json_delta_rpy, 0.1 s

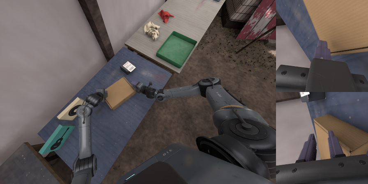R 539 -157 114, 83 32 -46, -43 -18 -89, 30. L 574 89 145, 50 -28 -82, -71 40 -57, 0. Base. Camera 208 -26 871, 30 -16 -94, -47 -88 0

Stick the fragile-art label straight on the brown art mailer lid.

{"right": {"position": {"x": 15.6, "y": -16.3, "z": 0.6}, "rotation": {"roll": 1.1, "pitch": -3.0, "yaw": -0.2}, "grip": 0.28}, "left": {"position": {"x": -0.2, "y": -0.2, "z": 0.7}}}
